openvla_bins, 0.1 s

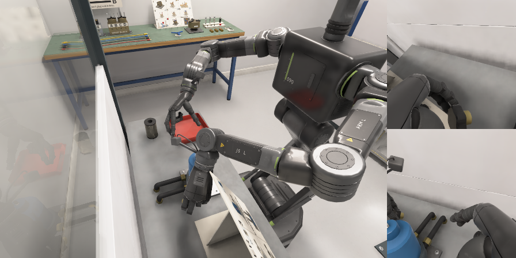R -32 -5 804, 29 95 8, -89 30 -34, 96, tips 15 -10 124, 23 103 125, 6 104 126, -10 40 66, -21 39 59. L -13 232 675, -14 69 71, 22 -67 70, 35, tips 15 -21 124, 23 -71 125, 6 -71 126, -10 -40 61, -21 -39 55. Base. Camera 709, 0 -75 -66

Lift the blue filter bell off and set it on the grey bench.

128 128 128 128 128 128 254 128 128 128 128 128 128 128 128 128 128 128 128 128 128 128 126 112 119 128 128 128 55 128 128 128 128 128 128 128 128 128 128 128 128 128 128 127 128 128 128
